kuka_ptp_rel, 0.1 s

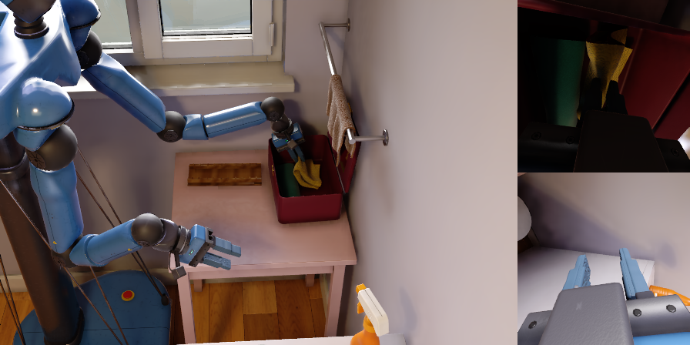R joints 26 -11 143 24 -76 -110, 478 -315 251, 87 1 -50, 50 0 87, 42. L joints 4 31 73 1 -80 90, 708 253 88, 41 2 -91, 91 5 41, 11. Torso joints 607. Base. Camera 495 -1392 1468, 4 75 -66, 100 -5 0

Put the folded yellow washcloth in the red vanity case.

L: PTP_REL {A1 0.10, A2 0.03, A3 -0.58, A4 0.25, A5 -0.72, A6 -0.03}
L: GRIP(5.5)
